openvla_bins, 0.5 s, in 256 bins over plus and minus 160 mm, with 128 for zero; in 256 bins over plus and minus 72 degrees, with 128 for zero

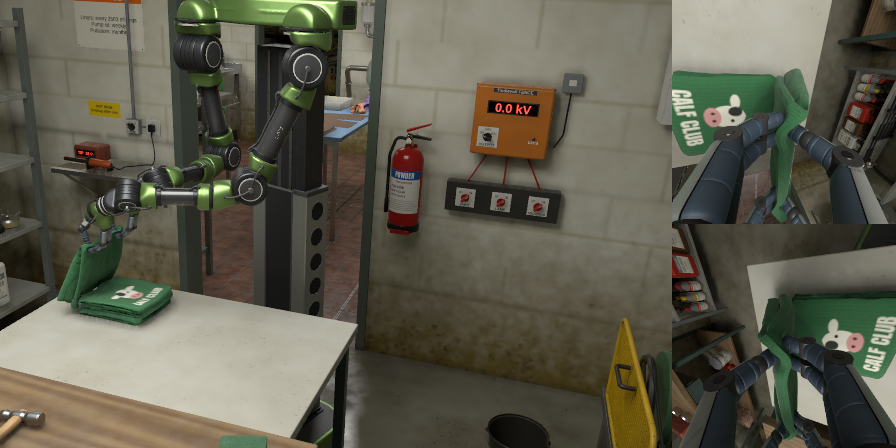R -700 27 2046, -41 85 34, 88 46 -11, 1, tips 0 -12 144, 12 6 146, -12 7 146. L -737 68 1924, -37 81 44, -88 -47 12, 1, tips 0 11 144, 12 -7 146, -12 -7 146. Base. Camera 1768, 4 -94 -33

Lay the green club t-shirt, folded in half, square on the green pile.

136 136 128 128 128 128 0 128 128 128 128 128 128 128 128 128 136 136 128 128 128 128 0 128 128 128 128 128 128 128 128 128 128 128 128
